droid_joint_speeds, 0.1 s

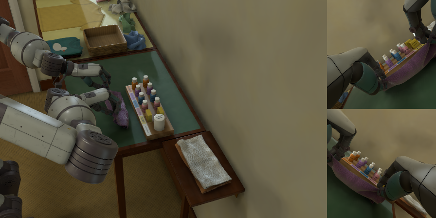R joints 93 38 -116 131 -12 -90 103, 572 -27 93, 49 0 -87, 86 14 48, 0, tips 21 52 153, 30 72 156, 6 72 153. L joints 36 53 -52 132 -18 -62 68, 581 159 76, 48 0 -87, -87 14 -48, 0, tips 23 -45 154, 30 -67 156, 6 -64 154. Torso joints 489. Base. Camera 379 -1128 1134, 26 68 -68, 94 -33 3

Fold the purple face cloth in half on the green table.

[-0.10, -0.02, -0.06, 0.01, -0.06, -0.05, 0.03, 1.00, 0.000, 0.000, 0.000, 0.000, 0.000, 0.000, 0.000, 0.000, 0.000, -0.10, 0.02, -0.03, 0.01, -0.08, 0.00, 0.05, 1.00, 0.000, 0.000, 0.000, 0.000, 0.000, 0.000, 0.000, 0.000, 0.000, 0.005, 0.000, 0.000, 0.00]
